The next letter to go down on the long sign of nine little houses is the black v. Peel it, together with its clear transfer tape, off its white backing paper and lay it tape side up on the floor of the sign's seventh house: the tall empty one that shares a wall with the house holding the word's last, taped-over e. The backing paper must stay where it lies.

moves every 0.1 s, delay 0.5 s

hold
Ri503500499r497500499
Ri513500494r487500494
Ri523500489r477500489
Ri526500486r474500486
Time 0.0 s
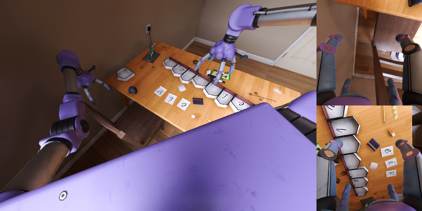C558 R587619393500600500401500514195t500390679i609500679m500609679r391500679 L375660381500600500594500535195t500610679i610500679m500390679r390500679

Ri521500486r479500486
Ri514500489r486500489
Ri509500492r491500492
hold
Rt500501500m500499500
R499498497501499500500t500512500m500488500
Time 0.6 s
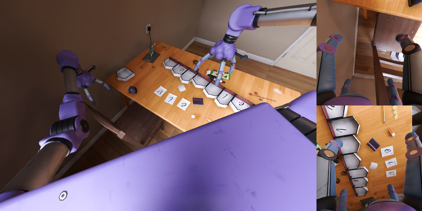C558 R587619393500600500401500514195t500390679i635500667m500609679r365500667 L375660381500600500594500535195t500610679i610500679m500390679r390500679

R497495492503498500500
R494493490505497500500t500510500m500489500
R493493494506498500500t500506499m500490499
R493492500506498499500t500505500m500489500
R494493502505498499500t500506500m500489500
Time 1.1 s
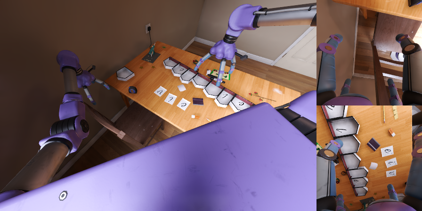C558 R587619393500600500401500514195t500391679i646500657m500608679r354500657 L375660381500600500594500535195t500610679i610500679m500390679r390500679

R493492502505498499500t500507500m500488500
R493494503505499499500t500508500m500489500
R496497502t500508500m500489500
Rt500508500m500488500
Rt500508500m500488500
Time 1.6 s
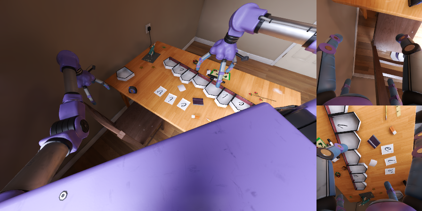C558 R584615391500600509400499510162t500407679i646500657m500588679r354500657 L375660381500600500594500535195t500610679i610500679m500390679r390500679

Rt500508500m500488500
Rt500508500m500488500
Rt500508500m500488500
Rt500511500m500488500
Rt500512500m500489500
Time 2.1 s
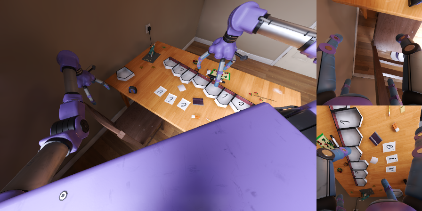C558 R582613392501599515400500508132t500419679i646500657m500571679r354500657 L375660381500600500594500535195t500610679i610500679m500390679r390500679

Rt500512500m500494500
Rt500512500m500496500
Rt500512500
Rt500504499i499500501m500492498r501500501
Rt500509497i495500504m500482495r505500504
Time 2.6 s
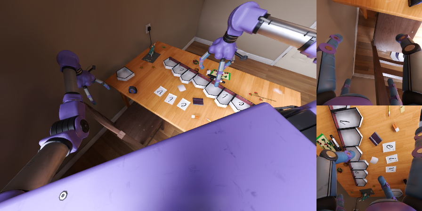C558 R582613392501599514400500508100t500434679i646500657m500553679r354500657 L375660381500600500594500535195t500610679i610500679m500390679r390500679

R496500501500500502500t500503499i500500501m500496499r500500501
R489501502500500505500t500509498i496500504m500493497r504500504
R479502503501499510500t500499502i503500498m500511503r497500498
R467502504502499514500
R458501505502498518500
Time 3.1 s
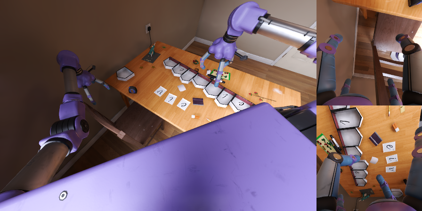C558 R582613392501599514400500508076t500449678i646500658m500545678r354500658 L375660381500600500594500535195t500610679i610500679m500390679r390500679

R454498505502498518500
R453495506502497518500m500501500
R450492506502497518500
R460493504502498514500
R481496502501499507500
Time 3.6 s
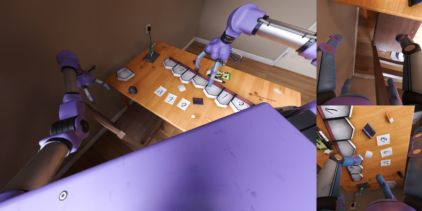C558 R571614393485598516402484507073t500453679i646500658m500546679r354500658 L375660381500600500594500535195t500610679i610500679m500390679r390500679

hold
hold
R500500500
R499502500
R496517506501499500500
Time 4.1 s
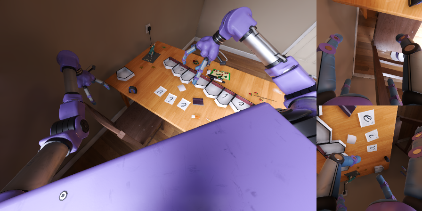C558 R550611395459589518409458502075t500453679i646500658m500547679r354500658 L375660381500600500594500535195t500610679i610500679m500390679r390500679

R492534512501498500500
R488544517501497499500
R486544519502497498500
R485544520502498497500
R484544521501499496500
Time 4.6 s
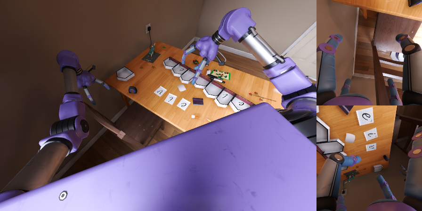C558 R549611396458589518410457502075t500453679i646500658m500547679r354500658 L375660381500600500594500535195t500610679i610500679m500390679r390500679

R481543521500498495500
R477542520500497494500
R473542517499497493500
R470541514498497491500
R466539510497496490500
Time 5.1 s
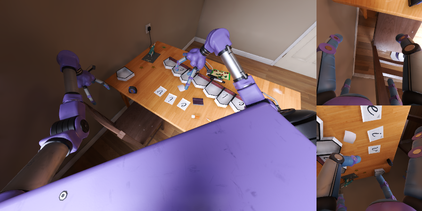C558 R542633405459589518409459496075t500453679i646500658m500547679r354500658 L375660381500600500594500535195t500610679i610500679m500390679r390500679

R463537506496495489500
R461535501495495488500
R460533496495495488500
R460533491496495487500
R462533487496495486500
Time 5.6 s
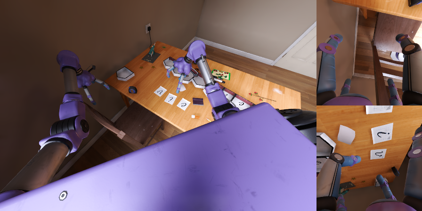C558 R529655413468594512405469492075t500453679i646500658m500547679r354500658 L375660381500600500594500535195t500610679i610500679m500390679r390500679

R473523489497497490500
R488510494499499495500
R499501499
hold
hold
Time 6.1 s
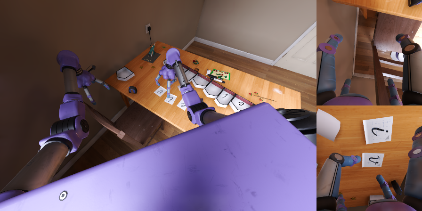C558 R510673412487599501402487485075t500453679i646500658m500547679r354500658 L375660381500600500594500535195t500610679i610500679m500390679r390500679

R497514504500499501500
R494526506500498502500
R495527505500498502500
R498519502
R500513500500500501500
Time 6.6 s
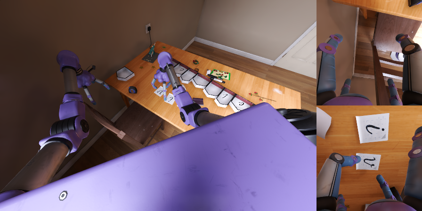C558 R505678409494600499402494483075t500453679i646500658m500547679r354500658 L375660381500600500594500535195t500610679i610500679m500390679r390500679

R500509500500500501500
R501504500
hold
R500500500
hold
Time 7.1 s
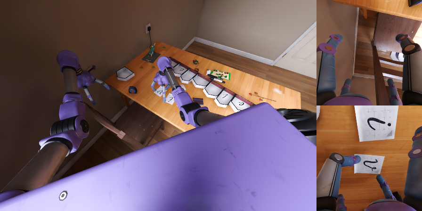C558 R503688411492600498402492481075t500453679i646500657m500547679r354500658 L375660381500600500594500535195t500610679i610500679m500390679r390500679

hold
R500501500
R500502500
hold
hold
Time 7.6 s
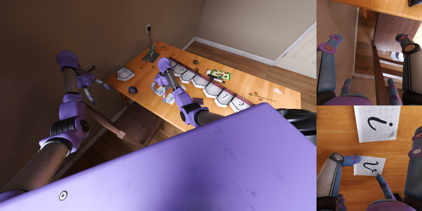C558 R503689411491600498402491481075t500453679i646500657m500547679r354500658 L375660381500600500594500535195t500610679i610500679m500390679r390500679

R498502500500500500500
R498503500500500499500
R498504499500500498500
R499505499500500498500
R499506499500500498500
R499507499500500498500
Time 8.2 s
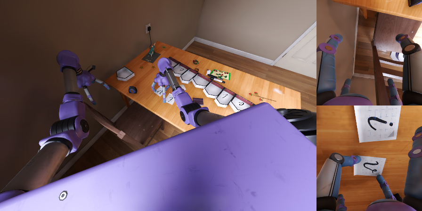C558 R503690411491600498402491481075t500453679i646500657m500547679r354500658 L375660381500600500594500535195t500610679i610500679m500390679r390500679

hold
Rt500498501m500503502
Rm500504502
Rt500497501m500505502
Rm500506502
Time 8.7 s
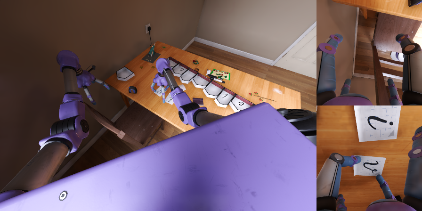C558 R503690411495600499402495481072t500454678i646500657m500546678r354500658 L375660381500600500594500535195t500610679i610500679m500390679r390500679

Rt500496501m500507502
Rm500508502
hold
R499507499500500499500t500496502m500509503
R499508499500500498500m500510503
Rt500495502m500511503
Rm499512503
Rm499513503
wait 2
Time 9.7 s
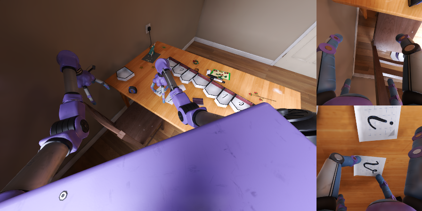C558 R503690412496600500402496481071t500454678i646500657m500544678r354500658 L375660381500600500594500535195t500610679i610500679m500390679r390500679

hold
R500507498t500495502m499502501
R500508498m499500501
R500509498499499500500m500499500
R500509498499499499500m500499500
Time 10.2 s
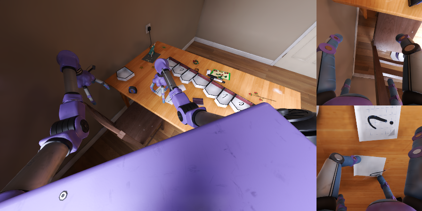C558 R503690412498600500402498481081t500453679i646500657m500553680r354500658 L375660381500600500594500535195t500610679i610500679m500390679r390500679

Rm500498500
Rm500498500
Rt500497501m500497500
hold
Rm500496500
R500508499500500497500t500498501m500495500
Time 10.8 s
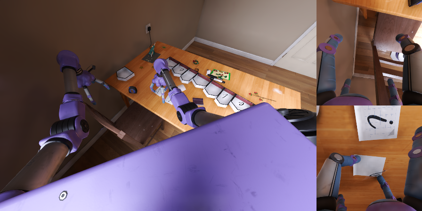C558 R502690412500600500402500481080t500451679i646500657m500551679r354500658 L375660381500600500594500535195t500610679i610500679m500390679r390500679

R498506499501500494500
R497504499501500492500m500496500
R499502499501500492500t500502500
R500503499500500494500t500503499m499500501
hold
R502504499m499501502
Rm499502502
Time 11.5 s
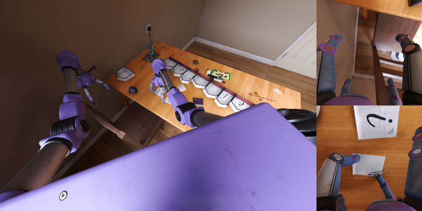C558 R501690411504600501402504481077t500449680i646500657m501546678r354500658 L375660381500600500594500535195t500610679i610500679m500390679r390500679

hold
Rm499503502
R502503500500500499500m499504502
hold
R502502500500500500500m499504502
R501502500m499504502
R501501500m499505502
R501501500500500500500m499504501
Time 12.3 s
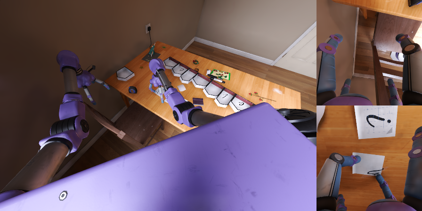C558 R500690411508600502402509481073t500452679i646500657m500545678r354500658 L375660381500600500594500535195t500610679i610500679m500390679r390500679

R501500500m498504501
hold
R500499500500500500500m499503500
R500498500499500501500m500502500
R500498500m501500500
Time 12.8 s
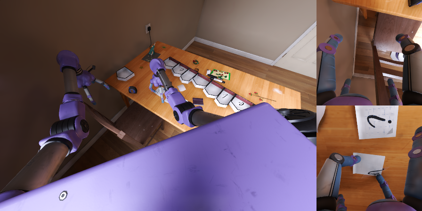C558 R501690411507600502402508481075t500452679i646500657m500547679r354500658 L375660381500600500594500535195t500610679i610500679m500390679r390500679

R500497500500500502500m501498499
R500496500m501497499
R501495500500500502500
R501495500499500504500
R501495500499500504500
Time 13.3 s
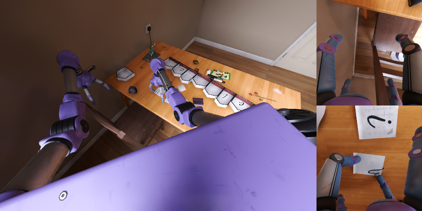C558 R501689411506600501402506480079t500452679i646500657m499550680r354500658 L375660381500600500594500535195t500610679i610500679m500390679r390500679

hold
hold
hold
hold
R498501498500508500500t500506500m500495500
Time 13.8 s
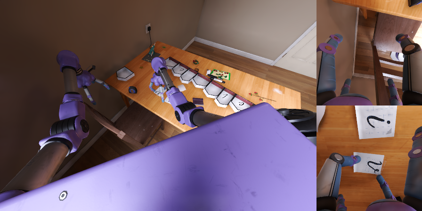C558 R501687411502600501402502480076t500452679i646500657m500548679r354500658 L375660381500600500594500535195t500610679i610500679m500390679r390500679

R496501495499515500500
R495501494499518500500t500506500m500495500
R495500494500518500500t500505500m500495500
R496501494500519500500m500495500
R495501494500518500500t500503499i499500501m500496499r501500501
R495501494500518500500t500503499i497500502m500496499r503500502
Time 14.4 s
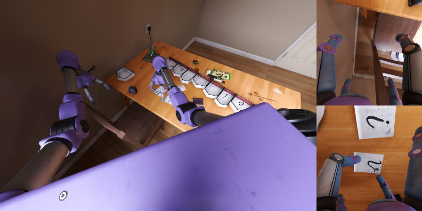C558 R501686411500600500401500484074t500454679i646500657m500547679r354500658 L375660381500600500594500535195t500610679i610500679m500390679r390500679

R495501493499518499500t500501500i500500499m500499500r500500499
R496501493499518499500i501500499r499500499
R496501494500518500500
R496501494500518500500
R495501495500517500500
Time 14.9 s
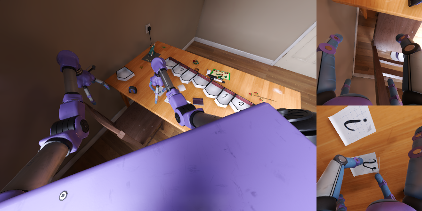C558 R498687408500600500402500518058t500462679i646500658m500539679r354500658 L375660381500600500594500535195t500610679i610500679m500390679r390500679

R497501497500511500500
hold
R500500500
hold
hold
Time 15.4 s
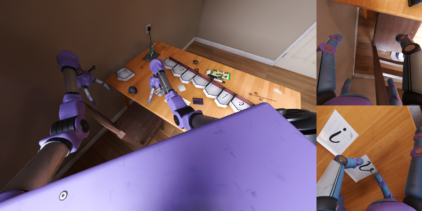C558 R496687405501600499413501549056t500463679i646500657m500538679r354500657 L375660381500600500594500535195t500610679i610500679m500390679r390500679

R500502499
R499503499
R499504499
R500503499
R500503499
R500503500
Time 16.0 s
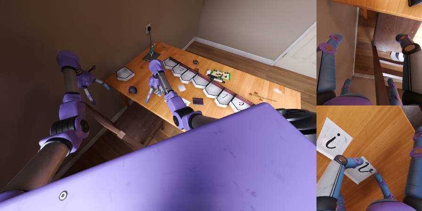C558 R495688404501600499418501557056t500463679i646500658m500538679r354500658 L375660381500600500594500535195t500610679i610500679m500390679r390500679

R500503500
R500502500
R500502500
R500502500
hold
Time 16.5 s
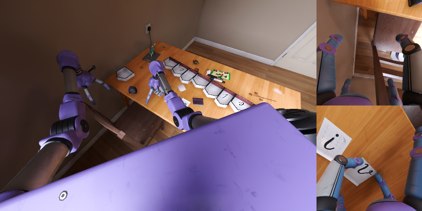C558 R495689403501600499418501557056t500463679i646500658m500538679r354500658 L375660381500600500594500535195t500610679i610500679m500390679r390500679

hold
hold
hold
hold
R499500501t500505500m500489500
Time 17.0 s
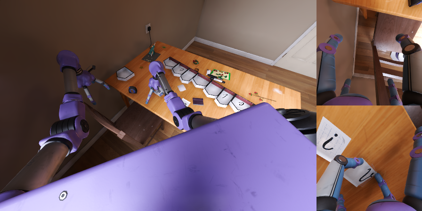C558 R495690403501600499418501557056t500463679i646500658m500538679r354500658 L375660381500600500594500535195t500610679i610500679m500390679r390500679

hold
R498500501t500505500m500495500
Rt500505500m500496500
R498500501t500505500
Rt500502499i498500502m500496499r502500502
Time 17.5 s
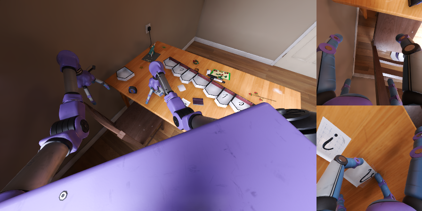C558 R495690403501600499418501557056t500463679i646500658m500538679r354500658 L375660381500600500594500535195t500610679i610500679m500390679r390500679

R499500501t500501499i496500504m500496498r504500504
R499500502t500501500i500500499m500499500r500500499
R498500502i502500498m500501501r498500498
Rt500501500i501500499m500499500r499500499
R498500501i502500499m500501500r498500499
